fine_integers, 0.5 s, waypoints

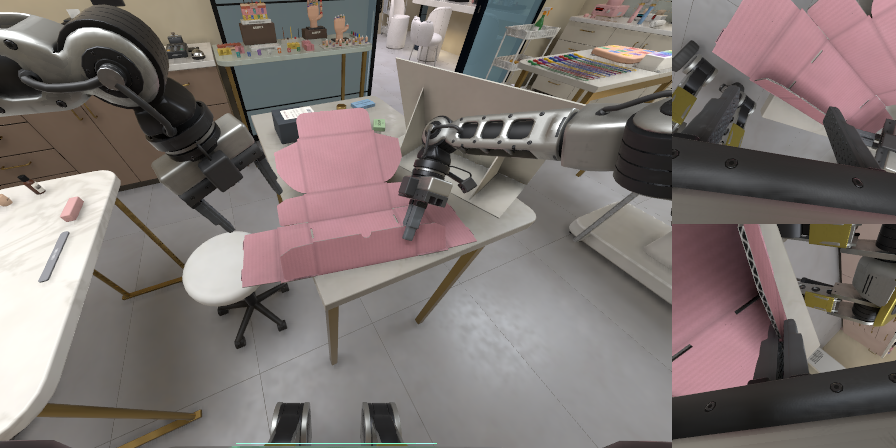R 431 -152 47, -60 29 -75, -80 -18 57, 3. L 384 135 178, 15 -23 -96, 63 -73 27, 85. Base. Head 0 49. Camera 118 0 434, 66 0 -75, 0 -100 0
43059,-15249,4725,20304,-18621,-10025,266,38374,13473,17825,26967,9882,892,8521,0,0,0,11,8497

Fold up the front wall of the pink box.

43829,-14989,3790,18416,-17708,-10996,0,36150,11237,16136,28547,6696,929,8521,-7,2,0,10,8494
